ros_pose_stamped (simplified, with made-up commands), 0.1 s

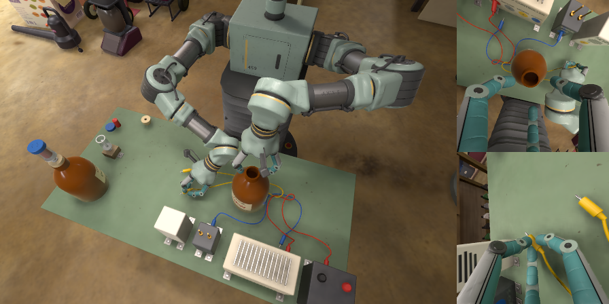R 591 -129 41, 48 -48 -73, -52 52 -68, 9, tips 0 -10 146, 13 6 146, -12 5 146. L 528 87 274, 7 -7 -100, 76 -64 10, 66, tips 0 41 146, 36 -21 147, -36 -21 146. Base. Camera 828 139 850, -47 -20 -86, -34 94 -3
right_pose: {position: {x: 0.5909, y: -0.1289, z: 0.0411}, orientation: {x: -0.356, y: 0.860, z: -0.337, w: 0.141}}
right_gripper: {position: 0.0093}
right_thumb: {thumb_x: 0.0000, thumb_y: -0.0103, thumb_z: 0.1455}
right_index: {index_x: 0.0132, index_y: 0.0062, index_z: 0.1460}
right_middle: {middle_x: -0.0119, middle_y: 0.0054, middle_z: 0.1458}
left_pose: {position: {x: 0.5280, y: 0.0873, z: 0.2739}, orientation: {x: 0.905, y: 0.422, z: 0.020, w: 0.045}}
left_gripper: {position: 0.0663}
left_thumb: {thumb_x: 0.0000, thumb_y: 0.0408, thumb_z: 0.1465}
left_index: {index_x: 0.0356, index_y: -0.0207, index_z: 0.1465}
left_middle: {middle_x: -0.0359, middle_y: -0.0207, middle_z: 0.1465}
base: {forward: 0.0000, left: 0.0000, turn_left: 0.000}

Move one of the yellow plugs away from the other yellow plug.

right_pose: {position: {x: 0.5876, y: -0.1299, z: 0.0416}, orientation: {x: -0.374, y: 0.851, z: -0.338, w: 0.149}}
right_gripper: {position: 0.0000}
right_thumb: {thumb_x: 0.0000, thumb_y: -0.0095, thumb_z: 0.1452}
right_index: {index_x: 0.0089, index_y: 0.0052, index_z: 0.1441}
right_middle: {middle_x: -0.0076, middle_y: 0.0049, middle_z: 0.1444}
left_pose: {position: {x: 0.5280, y: 0.0872, z: 0.2738}, orientation: {x: 0.905, y: 0.422, z: 0.020, w: 0.045}}
left_thumb: {thumb_x: 0.0000, thumb_y: 0.0414, thumb_z: 0.1467}
left_index: {index_x: 0.0358, index_y: -0.0209, index_z: 0.1465}
left_middle: {middle_x: -0.0362, middle_y: -0.0212, middle_z: 0.1467}
base: {forward: -0.0001, left: 0.0000, turn_left: 0.000}
